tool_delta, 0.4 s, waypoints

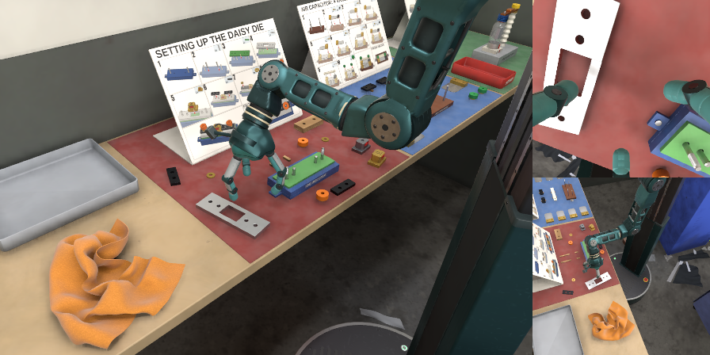R -14 599 784, 1 100 0, 72 -1 70, 89, tips 0 -53 152, 46 26 152, -46 26 152. Base. Camera 656, 2 59 80, 100 -3 0

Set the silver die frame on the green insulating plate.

R499451510501500481501t500500500i500501500m500501500 B501500500
